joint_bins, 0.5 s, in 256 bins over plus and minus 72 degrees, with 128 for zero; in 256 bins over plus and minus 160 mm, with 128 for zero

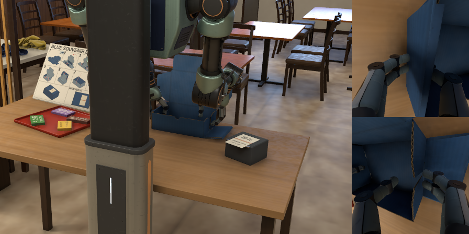R joints 9 -7 86 17 -90 91, 485 -94 64, 8 41 -91, 3 -91 -41, 46, tips 0 -32 145, 12 31 147, -12 31 146. L joints 10 -5 80 13 -85 89, 488 134 28, 8 -30 -95, -3 -95 30, 13, tips 0 22 143, 12 -8 144, -12 -8 144. Torso joints 840. Base. Camera -1281 -653 715, 88 35 -33, 38 -92 3

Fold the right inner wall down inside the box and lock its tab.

129 126 124 134 130 127 93 128 128 128 128 128 128 128 128 128 128 128 128 128 128 128 0 128 128 128 128 128 128 128 128 128 128 128 128 128
